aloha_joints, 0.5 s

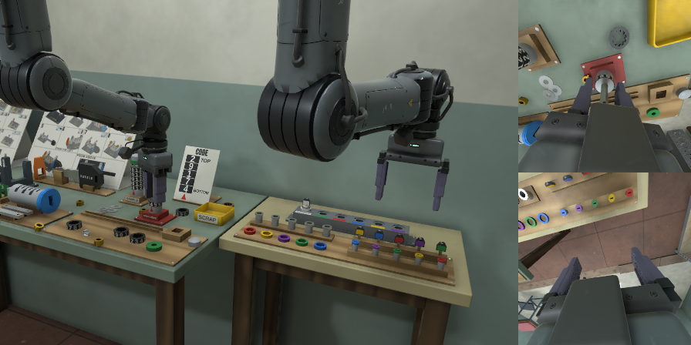R joints -4 -2 16 103 -2 -98 -14, 394 -345 993, 0 0 -100, 0 -100 0, 94. L joints 0 1 6 77 -7 -78 -21, 418 286 867, 0 0 -100, -38 -93 0, 42. Torso joints 677. Base. Camera -416 -399 1244, 87 40 -27, 43 -90 5
[0.005, 0.025, 0.103, 1.353, -0.124, -1.358, -0.372, 0.45, -0.071, -0.027, 0.284, 1.795, -0.040, -1.719, -0.246, 1.00, 0.677, 0.000, 0.000, 0.000]

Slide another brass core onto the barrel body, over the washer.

[-0.130, -0.002, 0.145, 1.564, -0.140, -1.433, -0.369, 0.31, -0.072, -0.027, 0.285, 1.795, -0.040, -1.719, -0.246, 1.00, 0.677, 0.000, 0.000, 0.000]
